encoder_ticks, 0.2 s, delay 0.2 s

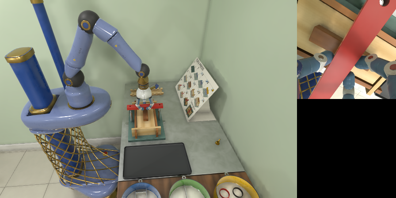R joints 16 23 6 119 1 37 79, 447 -65 143, 1 5 -100, -1 -100 -5, 28, tips 0 -29 147, 15 12 144, -13 12 144. Torso joints 575. Base. Camera 420 -879 817, 5 80 -60, 100 -8 -2
2232,2314,2112,3408,2060,2469,2943,28,0,-29,147,15,12,144,-13,12,144,575,0,0,2048

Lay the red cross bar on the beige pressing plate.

2230,2327,2110,3412,2059,2450,2943,14,0,-18,143,13,8,143,-10,5,142,575,0,0,2048
